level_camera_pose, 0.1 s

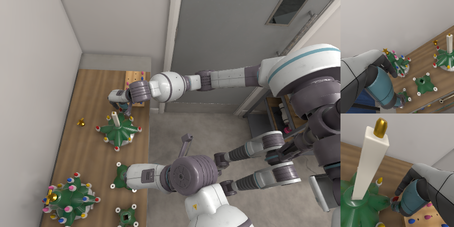R -171 904 483, 0 100 0, -88 0 47, 8, tips 21 38 153, 23 78 155, 9 55 81. L -19 659 93, 0 100 0, 100 0 3, 35, tips 22 -20 153, 22 -96 154, 8 -55 93. Base. Camera 995, 9 88 46, 99 -10 0
R457726371500600500412500547008t500500500i500500500m500500500 L495665273500600500600500503035t500500500i500500500m500500500 B500500500

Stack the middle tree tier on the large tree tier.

R457723371500600500412500547008t501500500m500499509 L494669275499600503600500507035t499501500
